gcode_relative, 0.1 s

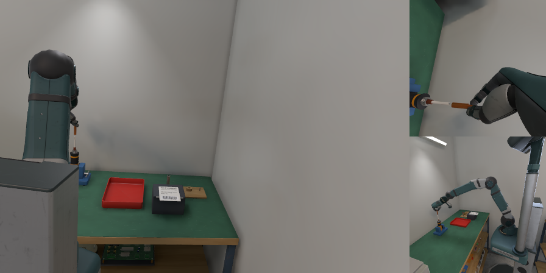R 694 209 258, 57 -28 -77, 54 84 9, 0, tips 15 37 124, 17 53 126, 6 45 62. Base. Camera -516 -307 594, 97 -1 -26, 2 -99 13

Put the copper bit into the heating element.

G91 G1 X0.1 Y0.4 Z-3.0 A0.1 B-0.5 C0.0 S0.0
